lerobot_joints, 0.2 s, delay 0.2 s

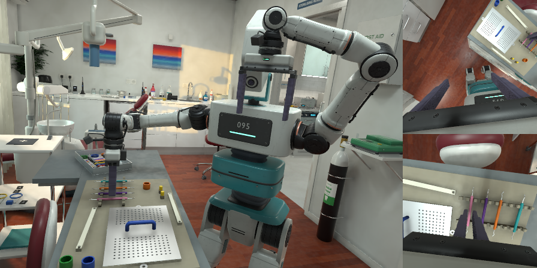R joints 57 69 -51 109 -98 101 81, 416 -370 51, 0 0 -100, -71 -71 0, 14. L joints 156 27 -103 95 -31 104 -112, 287 103 400, 0 0 -100, 0 -100 0, 128. Torso joints 368. Base. Camera 1075 347 497, -85 -48 -21, -50 86 9
{"right_j1.pos": 57.1, "right_j2.pos": 68.8, "right_j3.pos": -50.7, "right_j4.pos": 109.2, "right_j5.pos": -98.4, "right_j6.pos": 101.2, "right_j7.pos": 80.5, "right_grip.pos": 11, "left_j1.pos": 155.8, "left_j2.pos": 27.3, "left_j3.pos": -103.3, "left_j4.pos": 95.0, "left_j5.pos": -30.7, "left_j6.pos": 103.9, "left_j7.pos": -111.8, "left_grip.pos": 100, "t1.pos": 367.7, "forward.pos": 0.0, "left.pos": 0.0, "turn_left.pos": 0.0}

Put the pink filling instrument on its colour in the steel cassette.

{"right_j1.pos": 55.6, "right_j2.pos": 69.1, "right_j3.pos": -51.3, "right_j4.pos": 109.4, "right_j5.pos": -99.3, "right_j6.pos": 99.3, "right_j7.pos": 80.4, "right_grip.pos": 11, "left_j1.pos": 155.7, "left_j2.pos": 27.3, "left_j3.pos": -103.3, "left_j4.pos": 95.0, "left_j5.pos": -30.7, "left_j6.pos": 103.9, "left_j7.pos": -111.8, "left_grip.pos": 100, "t1.pos": 367.7, "forward.pos": 0.0, "left.pos": 0.0, "turn_left.pos": 0.0}
